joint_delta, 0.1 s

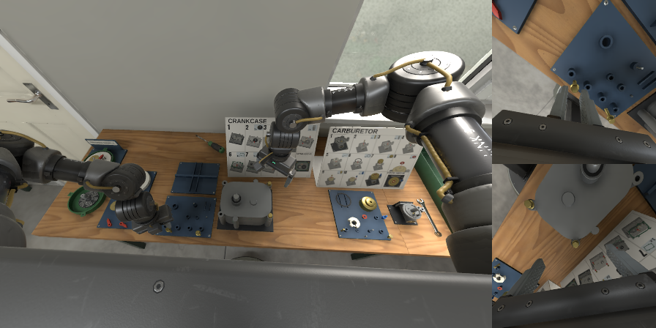R joints 91 11 -110 103 -69 -3 -145, 460 -76 181, -2 2 -100, 56 83 1, 110. L joints 71 50 -120 130 -61 -38 11, 283 315 70, 0 0 -100, 46 -89 0, 22. Torso joints 875. Base. Head 3 56. Camera 121 5 750, 56 3 -83, 5 -100 0

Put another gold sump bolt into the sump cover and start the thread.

R467477477463512467478500 L493502512501490501752500 B500500500 E500500
